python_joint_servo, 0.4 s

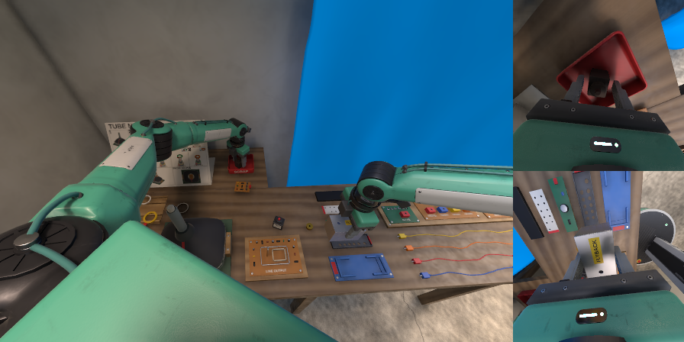R joints 101 25 -119 110 91 -64 -38, 502 -73 184, 0 0 -100, -86 -51 0, 56. L joints 71 40 -96 52 88 -65 -1, 717 443 34, 3 2 -100, -25 -97 -2, 54. Torso joints 687. Base. Camera 127 38 727, 60 31 -73, 46 -89 0
right.servo_j([1.757, 0.434, -2.073, 1.928, 1.581, -1.113, -0.655])
right.gripper.move(0.056)
left.servo_j([1.237, 0.701, -1.667, 0.906, 1.530, -1.140, -0.021])
left.gripper.move(0.054)
torso.move(0.687)
base.move(0.000, 0.000, 0.000)

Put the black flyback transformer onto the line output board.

right.servo_j([1.757, 0.434, -2.073, 1.929, 1.580, -1.113, -0.654])
right.gripper.move(0.046)
left.servo_j([1.303, 0.746, -1.706, 1.004, 1.540, -1.168, 0.018])
